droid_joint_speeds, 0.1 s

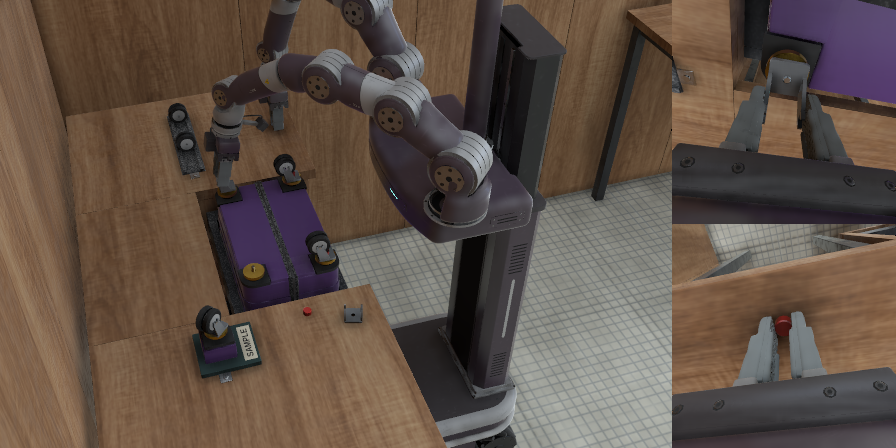R joints 51 31 31 98 0 19 -51, 290 -472 19, 0 -1 -100, -1 100 -1, 16. L joints -45 55 15 51 -10 51 52, 485 -195 90, 19 0 -98, -2 100 -1, 37. Torso joints 701. Base. Camera 643 1355 1273, -20 -72 -66, -96 28 -1

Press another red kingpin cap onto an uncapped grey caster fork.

[0.00, 0.00, 0.00, 0.00, 0.00, 0.00, 0.00, 1.00, 0.00, -0.02, 0.02, 0.03, 0.00, -0.03, 0.01, 1.00, -0.001, 0.000, 0.000, 0.00]
